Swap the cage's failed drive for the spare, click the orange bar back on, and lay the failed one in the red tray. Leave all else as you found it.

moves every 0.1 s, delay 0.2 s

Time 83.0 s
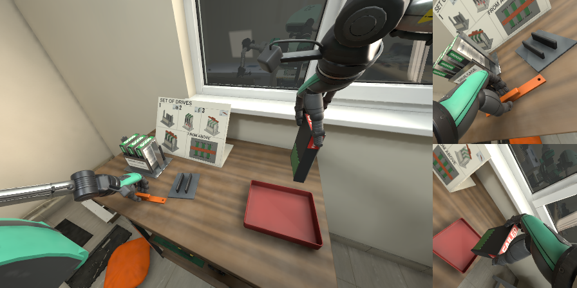C537 R547546322520597488515509598089t515500626i521597625m503611625r487608622l472601604e599513249 L414624335500600500478500402021t515471625i521434625m504436626r488434622l472430610e372525253 E522528

Lt500494500i500505500m500506500r500505500l500506500
Lt500498499i500505500m500501499r500505500l500506500
Lt500499499i500505500r500505500l501506500
Lt500489497i500504499m500505498r500507500l501508500
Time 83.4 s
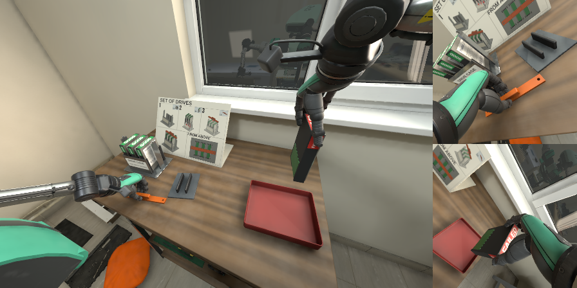C537 R547546322520597488515509598089t515500626i521597625m503611625r487608622l472601604e599513249 L414624335500600500478500402012t515467626i521440626m504441627r488440622l472437610e372525253 E522528

Lt502473490i500511495m500509497
Lt505459480i499518491m500512495r500505498
Lt506455475i499521490m501514493r501508497
L500498500t505457476r501508496
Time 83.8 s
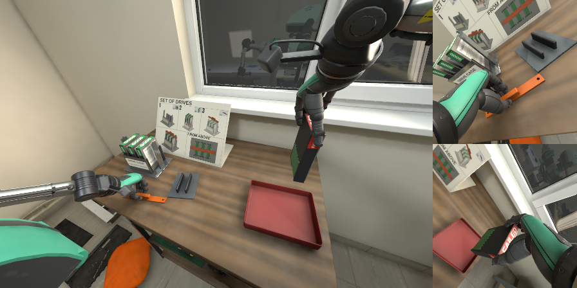C537 R547546322521597488515509598089t515500626i521597625m503611625r487608622l472601604e599513249 L414624335500600500478500402009t515466625i521442625m504442626r487444623l473445610e372525253 E522528

L499494500i500522490m501515493
L500484499t503460477i504525488r500504498
L500472499r500502499e501488486
L502459499500501500500e503481483
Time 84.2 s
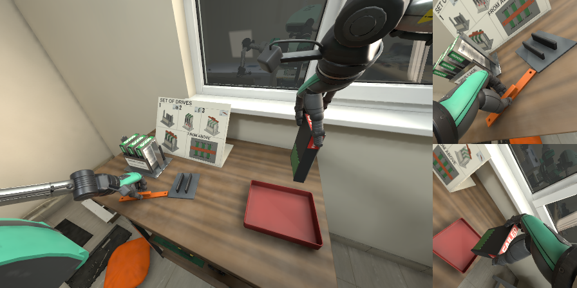C537 R547546322521597488515509598089t515500626i521597625m503611625r487608622l472601604e599513249 L414622335500600500478500402007t519463624i520440626m504444625r488448621l473445610e372525253 E522528

L504449499500502500500
L506444499500503500500t500460477i499525488m502512494
L507444503500505500500
L503448514499506500500e502494494
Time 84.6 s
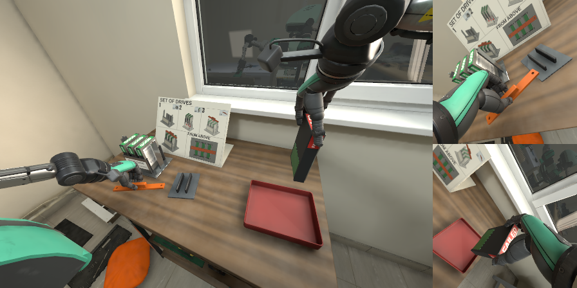C537 R547545322521597488515509598089t515500626i521597625m503611625r487608622l472601604e599513249 L415604335500600501477501403007t519463624i521440626m503444625r487448621l473446610e374517246 E522528

L497453526499506499500t499460478i501526488
L491460538500505499500
L486467544500505499500
L482475548500505499500t498461478i501526488m500513493
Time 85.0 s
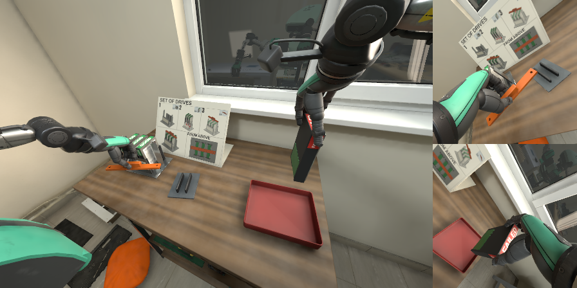C537 R547545322520597488515509598089t515500626i521597625m503611625r487608622l472601604e599513250 L415584343500600500469500405006t519463624i519440625m505444625r488448621l473446610e375513244 E522528

L480481550500504500500
L479488551500503500500
L478493551501503500500t497461478
L477497550501503500500
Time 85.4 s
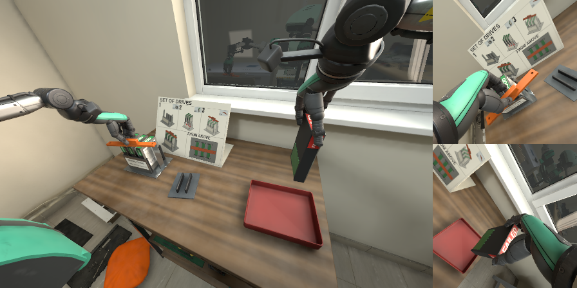C537 R547545322521597488515509598089t515500626i521597625m503611625r487608622l472601604e599513249 L407574363500600499463500407007t518463624i520440626m503444625r487448621l473446610e374522258 E522528

L479501545
L487510529501501501500
L494516512
L497512502t496461478
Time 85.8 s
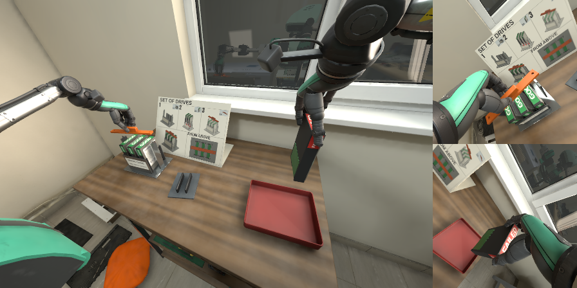C537 R547545322521597488515509598089t515500626i521597625m503611625r487608622l472601604e599513249 L399574383501600499460500408007t518463624i520440626m503444625r487447621l473446610e379536277 E522528

hold
hold
hold
Lm502514493l500494500
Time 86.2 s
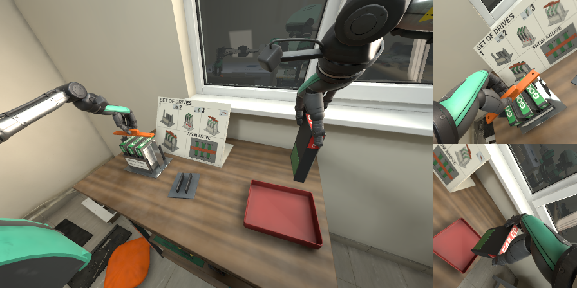C537 R547545322521597488515509598089t515500626i521597625m503611625r487608622l472601604e599513249 L398578384500600500459500409007t517463624i520440626m503444625r487447621l473446610e380538280 E522528

Ll500489501
L500499499t496461478l499486502
Ll500485501
Ll501487499
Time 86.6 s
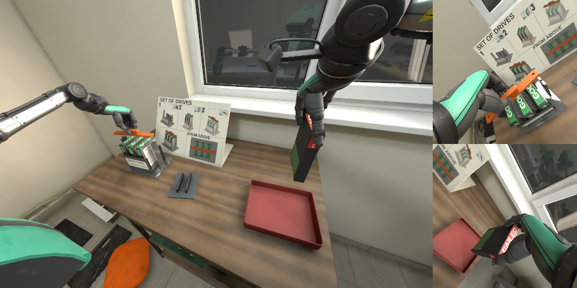C537 R547545322521597488515509598089t515500626i521597625m503611625r487608622l472601604e599513249 L398578384500600500460500409007t517463624i520440626m502444625r487446621l473438610e380538280 E522528

Ll501489498
Ll500490498
hold
hold
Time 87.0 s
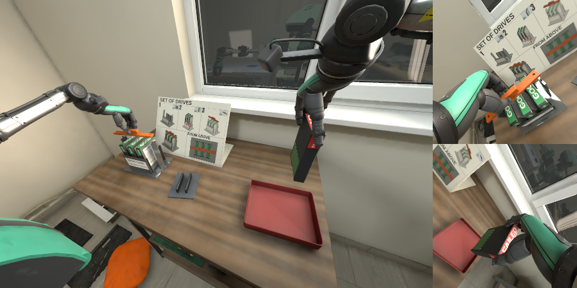C537 R547545322521597488515509598089t515500626i521597625m503611625r487608622l472601604e599513249 L398578384500600500460500409007t516464624i520440626m502443625r487446621l473422610e380538280 E522528

L501501499501502499500
L502503499501504499500
L502504498502506499500
L502504498502506499500
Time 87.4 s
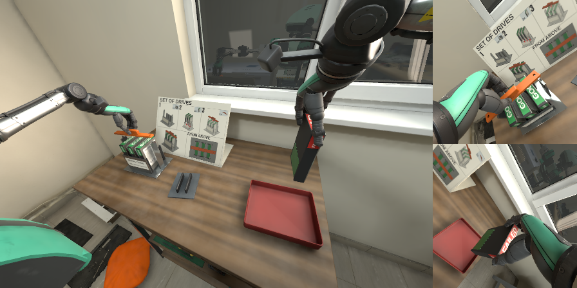C537 R547545322521597488515509598089t515500626i521597625m503611625r487608622l472601604e599513249 L398578384501600501458501409007t516464624i520440625m502444625r487446621l472417609e380538280 E522528

L502504498502505498500
L502503498502505498500
hold
L500500499
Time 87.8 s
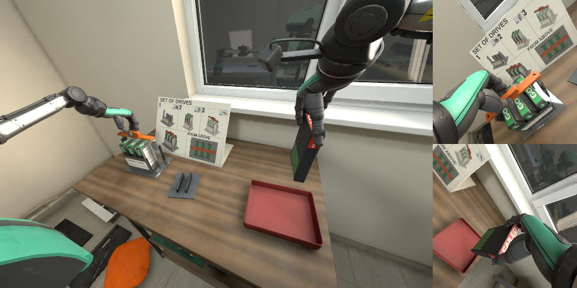C537 R547545322521597488515509598089t515500626i521596625m503611625r487608622l472601604e599513249 L399581384503600503451504413007t516464624i520441625m502444625r487446621l472417609e380538279 E522528

hold
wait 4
L500500500500499501500
L500501501499498502500
L500503500
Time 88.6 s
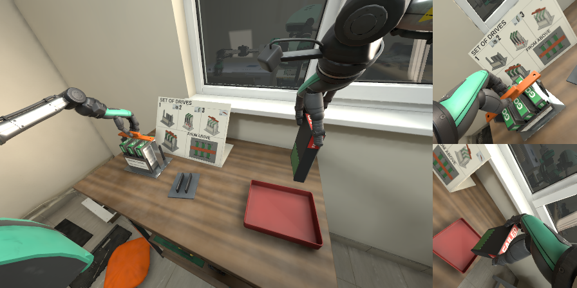C537 R547545322521597488515509598089t515500626i521596625m503611625r487608622l472601604e599513249 L400581384503600504449505414007t516464624i520441625m502444625r487446621l472417609e379538279 E522528

L500503500500499500500
L500503499
L500502499
hold
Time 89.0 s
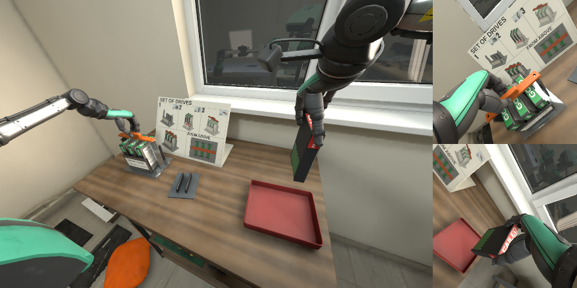C537 R547545322521597488515509598089t515500626i521597625m503611625r487608622l472601604e599513249 L400582384502600503451504413007t516464624i520441625m502444625r487446621l472417609e380538279 E522528

L500500500
L499499501
hold
L498499499
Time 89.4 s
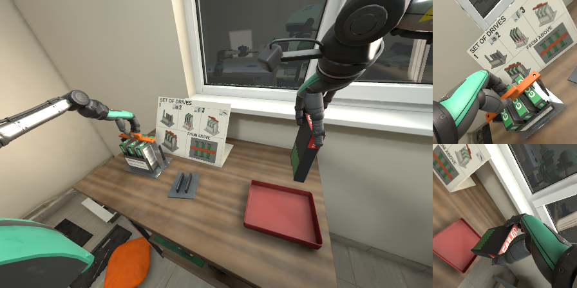C537 R547545322521597488515509598089t515500626i521597625m503611625r487608622l472601604e599513249 L400583384502600503451504413007t516464624i520441625m502444625r487446621l472417609e380538279 E522528

L498499498
L499500498
L500500498
L501499498
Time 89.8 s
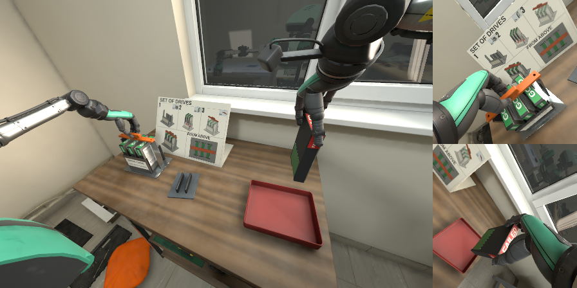C537 R547545322520597488515509598089t515500626i521596625m503611625r487608622l472601604e599513249 L399583384502600503451504413007t516464624i520441625m502443625r487446621l472417609e379538279 E522528

L502499499500499500500
L501499501500500500500
L500499501500502500500
L499499501500500500500
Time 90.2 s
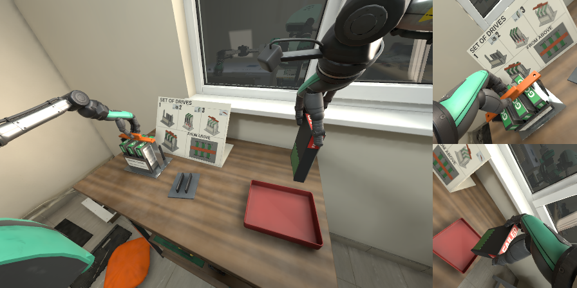C537 R547545322521597488515509598089t515500626i521597625m503611625r487608622l472601604e599513249 L400583384502600503452504412007t516464624i520441625m502443625r487446621l472417609e379538279 E522528

L498500500500498500500
L499500499500500500500
L499500498500503500500
L500501499500502500500
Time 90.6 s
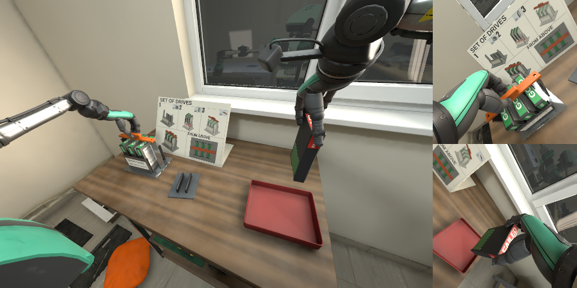C537 R547545322521597488515509598089t515500626i521597625m503611625r487608622l472601604e599513249 L400583384502600503452504412007t516464624i520441625m502443625r487446621l472417609e380538279 E522528

L500501499500499500500
hold
hold
hold
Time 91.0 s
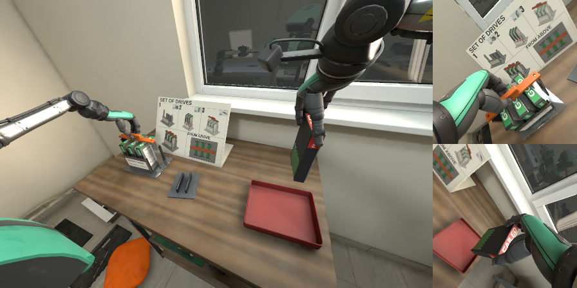C537 R547545322521597488515509598089t515500626i521597625m503611625r487608622l472601604e599513249 L400584384502600503451503413007t516464624i520441625m502444625r487446621l472417609e380538279 E522528

L500502499
L500504499501500500500
L500506499
L500507499
L499510499
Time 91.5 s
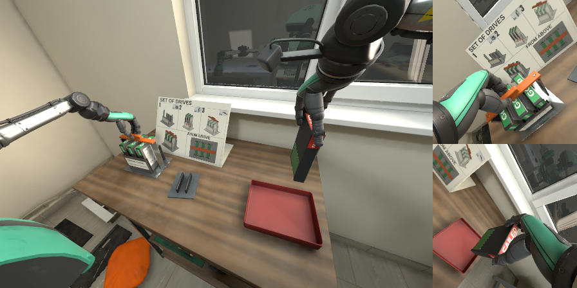C537 R547545322521597488515509598089t515500626i521597625m503611625r487608622l472601604e599513249 L400585384502600504451504413007t516464624i520441625m502444625r487446621l472417609e379538279 E522528

L499512499
L499514500
L499515500
hold
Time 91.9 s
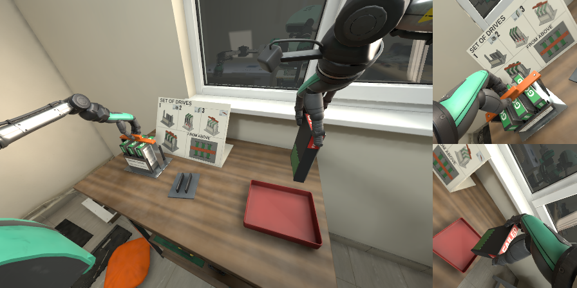C537 R547545322520597488515509598089t515500626i521597625m503611625r487608622l472601604e599513250 L399585385502600505451506413007t516464624i520441625m502443625r487446621l472417609e379538279 E522528

hold
L499510500
L499506500
L500502500
L500499499
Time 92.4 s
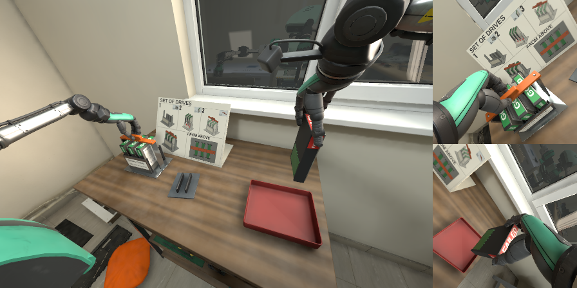C537 R547545322520597488515509598089t515500626i521596625m503611625r487608622l472601604e598513250 L399585385502600505451506413007t516464624i520441625m502443625r487446621l472417609e379538279 E522528

L500497499
L500496499
L500495499
hold
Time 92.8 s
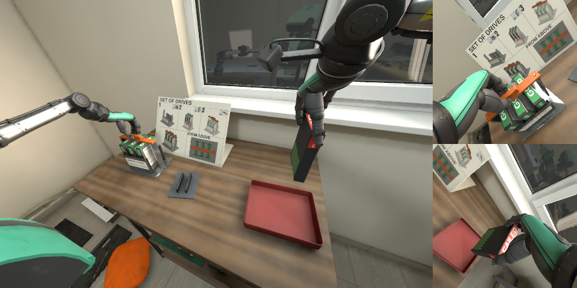C537 R547545322521597488515509598089t515500626i521597625m503611625r487608622l472601604e599513249 L400585384502600504451504413007t516464624i520441625m502443625r487446621l472417609e379538278 E522528

hold
R493504499 L500498499t497478491i500513495m501507497r500502499
R485511500 L500500500t500499500i500500501m500501500r500500501
R475519502 Lt500501500i500499500m500499500r500499500l500499500
R468524503500501500500 Lt500501500i500498500m500498500r500498500l500498500
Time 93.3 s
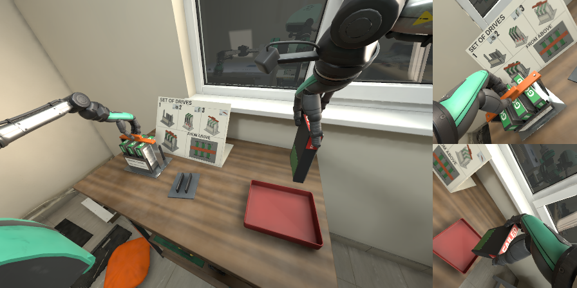C537 R545547322521597488515509598089t514500626i521596625m503611625r487608622l472601604e598513250 L400585384502600504451504413008t516465625i520440625m502443625r487446622l472417609e379538279 E522528

R464528504 Lt499501499i500498499m500498499r500497499l500497500
R464529504 L499499499499500500500t499501499i500497499m500497499r500497500l500497500
R466530504501501501500 L500497499t499508499i500492500m500491500r499488501l500491498
R470532503 L500494499t499513499i500487500m501486500r500484501l500490498
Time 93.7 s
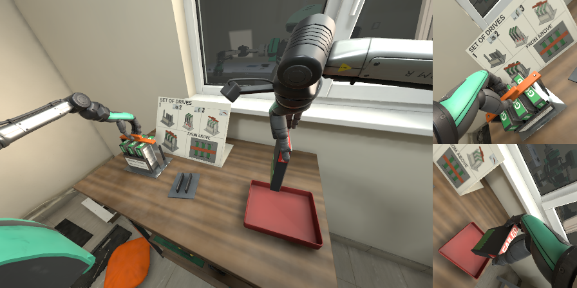C537 R533558323521597487516509598089t514500626i521597625m503611625r487608622l472601604e592516257 L400585384502600504451504413013t516468625i520438625m502441625r487443621l472414609e380538279 E522528

R481532501 L500487499t499516500i500484500m501484500r500481500l499488496
R492531500 L500478498t500517500i500483500m501483500r501482499l500490495
R498525499 L499468494500499501500m501487500l501493496
R500517499 L498462488500498501500t500507500i501495500r501493500l501497498
